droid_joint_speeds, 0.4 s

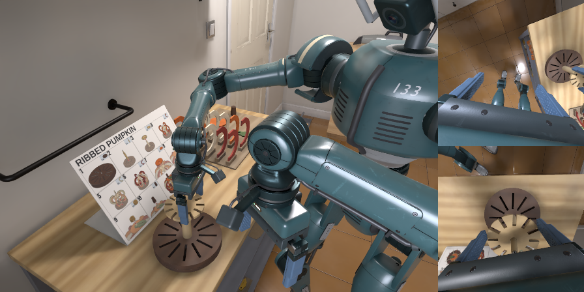R joints 73 43 -84 96 -103 86 99, 476 -198 162, 1 0 -100, 71 70 0, 105. L joints 91 29 -78 93 -89 102 -116, 477 109 327, 0 0 -100, 0 -100 0, 110. Torso joints 469. Base. Camera 686 334 719, -41 -73 -54, -87 49 -1

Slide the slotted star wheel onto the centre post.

[-0.01, -0.01, -0.01, -0.02, -0.01, -0.02, -0.01, 0.14, 0.00, 0.00, 0.00, 0.00, 0.00, 0.00, 0.00, 0.00, 0.000, 0.000, 0.000, 0.000]
